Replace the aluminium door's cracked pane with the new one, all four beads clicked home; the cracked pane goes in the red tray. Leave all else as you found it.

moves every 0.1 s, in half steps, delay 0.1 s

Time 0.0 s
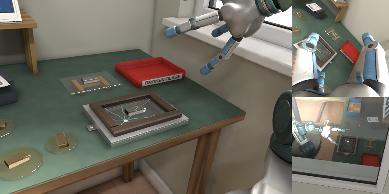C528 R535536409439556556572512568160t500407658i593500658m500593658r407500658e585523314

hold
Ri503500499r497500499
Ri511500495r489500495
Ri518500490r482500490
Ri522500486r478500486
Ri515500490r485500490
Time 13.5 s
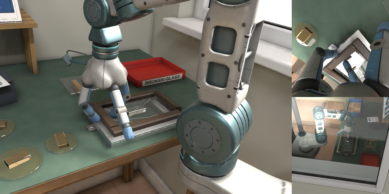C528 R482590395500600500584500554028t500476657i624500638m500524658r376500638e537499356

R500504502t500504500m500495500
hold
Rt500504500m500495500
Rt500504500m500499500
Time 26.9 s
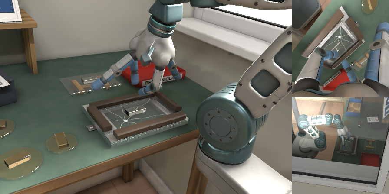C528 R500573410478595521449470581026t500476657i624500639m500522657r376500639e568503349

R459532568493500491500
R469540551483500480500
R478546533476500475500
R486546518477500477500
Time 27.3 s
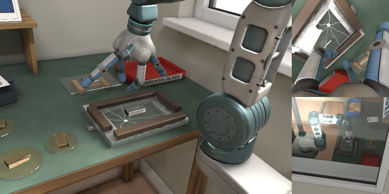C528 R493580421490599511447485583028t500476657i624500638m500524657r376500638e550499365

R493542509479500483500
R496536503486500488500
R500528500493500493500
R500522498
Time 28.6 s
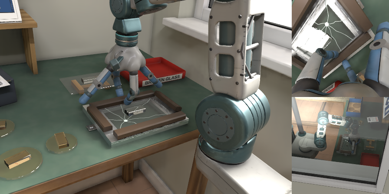C528 R492590422500600500446500584022t500479658i624500638m500521657r376500638e540501374

Rt500505497m500493497
Rt500517491i497500503m500477487r503500502
Rt500527484i494500505m500465475r506500505
Rt500529482i493500506m500462471r507500506
Ri493500506r507500505
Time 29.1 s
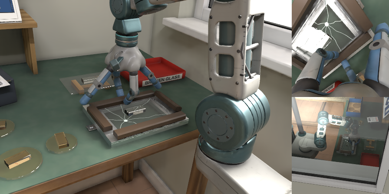C528 R492591422500600500446500584017t500481656i619500643m500517656r381500642e540501374

Ri493500505r507500505
Ri493500505r507500505
Ri493500505r507500505
Ri493500505r507500505
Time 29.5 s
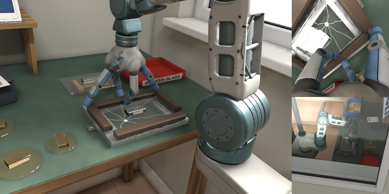C528 R492591422500600500446500584017t500481656i611500649m500517656r389500648e540501374

Ri493500505r507500504
R500498500i495500503r507500504
R500494500i498500501r507500504
R500488500i499500500r507500504
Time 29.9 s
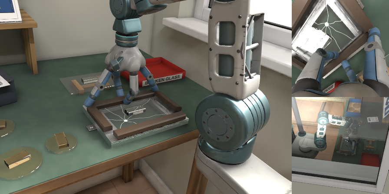C528 R492590422500600500446500584017t500481656i610500650m500517656r390500649e540501374

R500484500
R498488502
R495494507i493500504r507500504
R494498513
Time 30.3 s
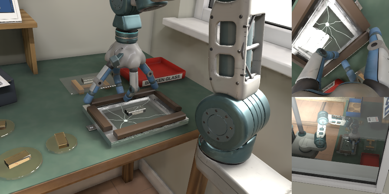C528 R492588422500600500446500584017t500481656i610500649m500517656r390500649e541500374

R492500515
R492506513
R493508509i493500504
R499508504
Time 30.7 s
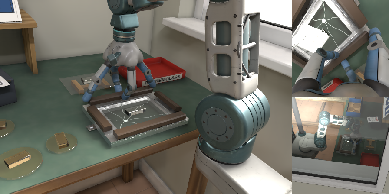C528 R490589425500600500446500584017t500481656i610500649m500517656r390500649e538501376

R500506502
hold
R500502500
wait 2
Rt500515493i496500502m500479488r504500502
Rt500499500i499500500m500499500r501500500
Rt500498500i500500501m500502500r500500501
Rt500496500i500500501m500504500r500500501
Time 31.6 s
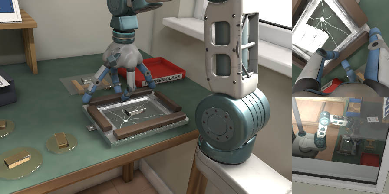C528 R490590425500600500446500584018t500481657i610500649m500518656r390500648e538501376

Rt500494500i503500498m500507500r497500498
Rt500493500i508500494m500508500r492500494
Rt500496501i511500491m500506501r490500491
hold
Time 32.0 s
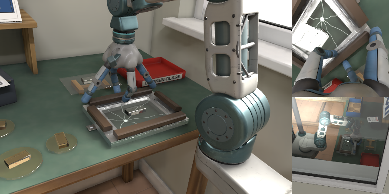C528 R490590425500600500446500584034t500473657i615500646m500526657r384500645e538501377

Ri506500495r495500495
Ri503500497r497500497
Ri502500498r498500498
hold
Ri501500499r499500499
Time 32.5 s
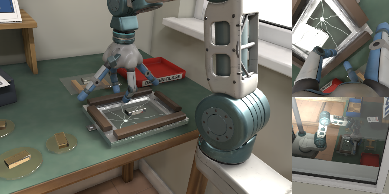C528 R490590425500600500446500584036t500473658i623500639m500528657r377500639e538501377

hold
R500494500
R500486500
R500476500502500502500
R500468500507500505500
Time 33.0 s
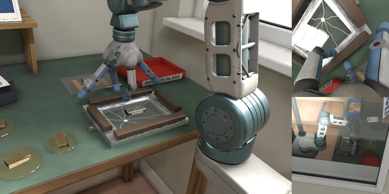C528 R490587425500600500446500584036t500473658i624500639m500528657r376500638e539501376

R502464498514500512500
R504464497519500518500
R504464497521500521500
R502468498519500520500
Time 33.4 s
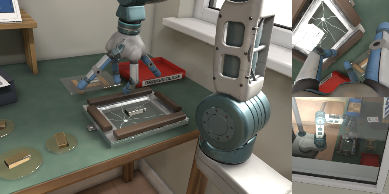C528 R490581425490599510446486583036t500473658i624500639m500528657r376500638e545499370

R502480498512500512500
hold
hold
hold
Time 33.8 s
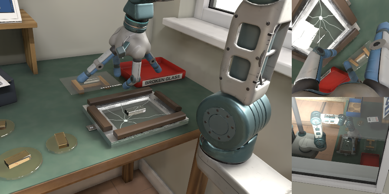C528 R490577425483597517448476582036t500473658i624500639m500528657r376500638e551499364

hold
Rt500496501i499500501m500504501r501500501
Rt500481505i492500506m500519505r508500507
Rt500461505i481500514m500542506r519500514
Rt500449500i474500516m500556500r526500516
Rt500454495i477500513m500548495r523500513
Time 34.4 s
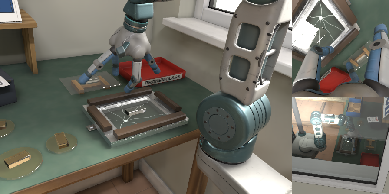C528 R490577425483597517448476582091t500444663i612500648m500555664r387500647e551499364

hold
hold
hold
hold
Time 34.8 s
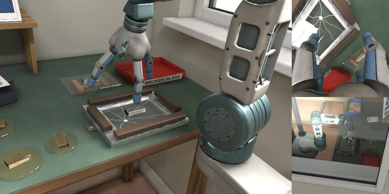C528 R490577425483597517448476582160t500408658i594500657m500592658r405500657e551499364

R502500498t500511500i488500500m500489500r513500500
R505500493
R507500489t500510500i489500500m500489500r511500500
R508500485t500510499i490500499m500490499r511500499
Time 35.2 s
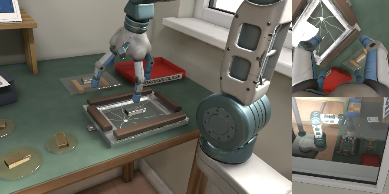C528 R491577424483597517448476582144t500418658i582500658m500582658r418500658e552499363

R510500482t500510500i489500500m500490500r512500500
R513500480498500498500t500510500i489500500m500490500r511500500
R515500478t500511500i488500500m500489500r512500500
R516502473498500498500t500511500i489500500m500489500r512500500
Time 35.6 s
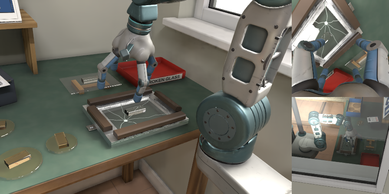C528 R494577420483597517448477582120t500431658i569500658m500570658r431500658e555499360

R518502471498500498500t500511500i489500500m500489500r512500500
R518504469496500499500t500511500i489500500m500489500r512500500
R518504471495500497500t500511500i488500500m500489500r512500500
R516504473495500497500t500512500i488500500m500489500r512500500
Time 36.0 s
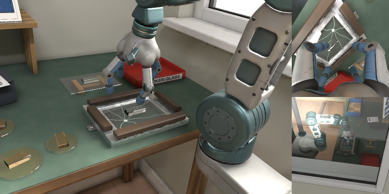C528 R497578415484598515448479582096t500444658i558500658m500559658r444500658e558500357

R515508476493500495500t500510500i488500500m500488500r511500500
R513510478493500495500t500506500i495500500m500494500r505500500
R512510484493500493500t500503500i495500500m500494500r504500500
R508510487493500493500t500504499i495500499m500496499r504500499
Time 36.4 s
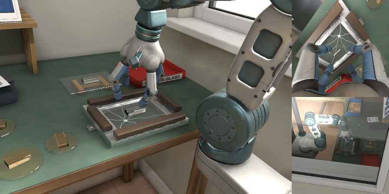C528 R501580409488599511447484583073t500455658i547500658m500547658r454500658e560500355

R505512491493500493500t500507498i489500498m500490498r511500498
R501514496493500491500t500500499i499500500m500498500r501500500
R500520500488500488500t500498500
R498528500486500484500
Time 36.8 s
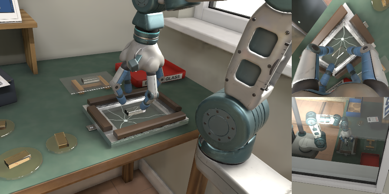C528 R501582408493600506446491584064t500458657i541500657m500542657r460500657e558500356

R500530502490500489500
R500526500m500501500
R502520500r499500500
R500516500500500500500
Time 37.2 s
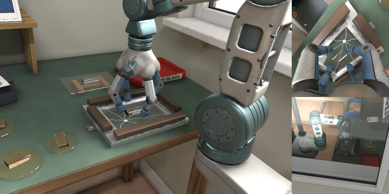C528 R502589408500600500446500584068t500457657i544500658m500544658r457500657e552499362

R500514500
R500510500
hold
hold
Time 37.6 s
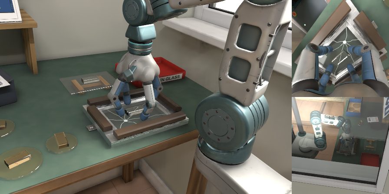C528 R501590408500600500446500584068t500457657i543500658m500544658r456500657e551499362

Rt500505501i494500500m500494500r506500500
Rt500511501i488500500m500488500r512500500
Rt500511500i488500500m500488500r512500500
Rt500513500i488500500m500487500r512500500
Rt500513500i500500499m500487500r500500499
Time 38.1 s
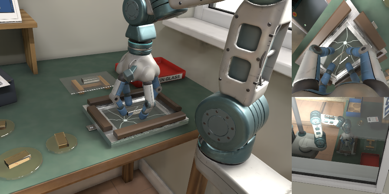C528 R502590408500600500446500584050t500465658i536500658m500535658r464500658e551499362

Rt500512500i500500499m500487500r500500499
Rt500507500i496500499m500493500r504500499
Rt500504497i484500496m500492495r516500496
Rt500509493i473500490m500483489r527500490
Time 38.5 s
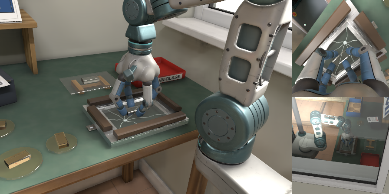C528 R501590408500600500446500584023t500479658i536500658m500521658r464500658e551499362

Rt500513490i466500484m500476484r534500484
Rt500511493i466500484m500478486
Rt500508496r534500484
Rt500506497r533500484
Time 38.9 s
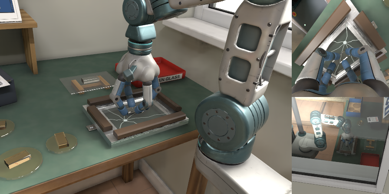C528 R501590408500600500446500584014t500485653i534500658m500518655r466500658e551499362

Rt500506498
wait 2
R500496500
R500488500
R500474500502500502500t500505497i466501483r534501483
R500462500505500505500
R502454502514500514500i466501484m500480488r534501484
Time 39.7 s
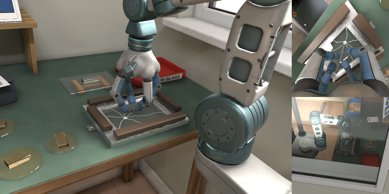C528 R501586408498600502446498584014t500485652i534500658m500518654r466500658e553499360

R505450503523500523500t500505498i466501484r534501484
R507448509528500526500t500504499i466501484r534501484
R507450521526500525500t500503499i466501483r534501483e565520458
R508454543518500514500t500506497i467500484r533500484
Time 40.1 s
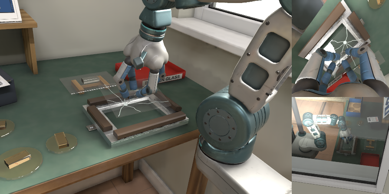C528 R502576411481596519448474582013t500486652i534500658m500518654r466500658e567502350

R513456565512500502500
R512468587510502497500
R515480603507502495500
R518490613507502495500
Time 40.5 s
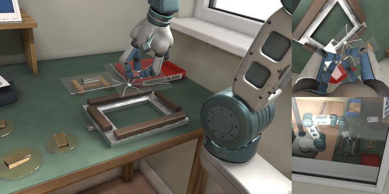C528 R504569428482595526449468580010t500488651i534500658m500518654r466500658e563500356

R518496613507502495500
R520498610507502495500
R518500613507502495500
R518500613507502495500
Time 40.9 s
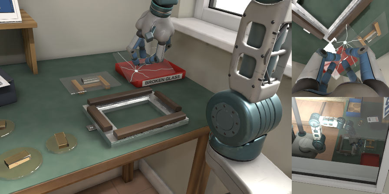C528 R508568451486594530448467579010t500488651i534500658m500518654r466500658e555499371

R518502611508502497500
R517508609506502497500
R517518603506502497500
R512528581501500496500
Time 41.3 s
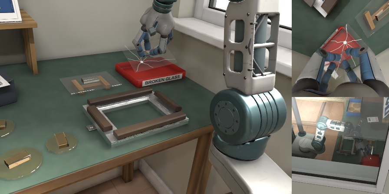C528 R512570474489594533448466579010t500488651i534500658m500518654r466500658e549503388

R508534557495500497500
R505536536485500494500
R501536520477500493500
R499522508483500494500
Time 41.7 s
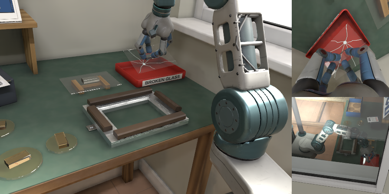C528 R513577482492596525447475581010t500488651i534500658m500518654r466500658e546508398

hold
hold
hold
hold
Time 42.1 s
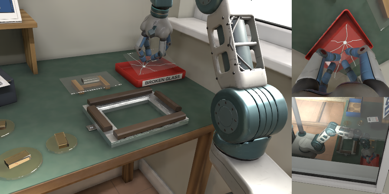C528 R513579483494598520447480582010t500488651i534500658m500518654r466500658e544511403

R501512504487500496500
R501526508475500493500
R502538512471500492500
R503536510477500493500
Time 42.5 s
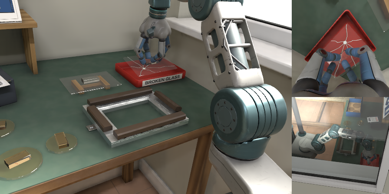C528 R513584484498600506446494584010t500488651i534500658m500518654r466500658e541520412

R503532506487498496500
R500528502
R500522500500500500500
R500518498
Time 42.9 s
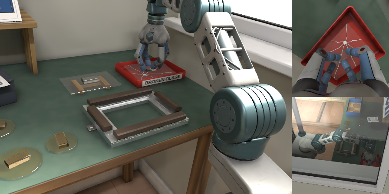C528 R514590484500600500446500584010t500488651i534500658m500518654r466500658e539526417

R500514500
R500508500
R500506500
hold
